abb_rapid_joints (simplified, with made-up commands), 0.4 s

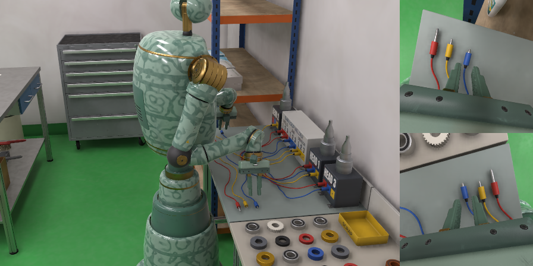R joints -23 0 5 131 30 -135 143, 197 -341 48, -10 -37 -92, -98 22 1, 22. L joints -2 6 -6 115 34 -136 133, 331 310 48, 5 37 -93, 99 -17 -2, 22. Torso joints 393. Base. Camera -472 -1634 908, 30 87 -39, 94 -33 0
T_ROB_R: MoveAbsJ [-22.9,0.2,4.7,130.6,30.0,-135.3,143.4], v10, fine, tool0;
T_ROB_R: g_MoveTo 22.3;
T_ROB_L: MoveAbsJ [-2.4,6.4,-6.2,115.2,33.9,-135.6,132.7], v10, fine, tool0;
T_ROB_L: g_MoveTo 22.1;
Set_torso [393.5];
Set_base [0.0,0.0,0.0];

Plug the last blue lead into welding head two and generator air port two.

T_ROB_R: MoveAbsJ [-23.3,1.5,4.6,129.8,30.1,-133.5,143.1], v20, fine, tool0;
T_ROB_L: MoveAbsJ [-2.5,8.6,-7.1,114.6,34.8,-133.9,132.5], v30, fine, tool0;
Set_base [0.1,0.0,0.0];
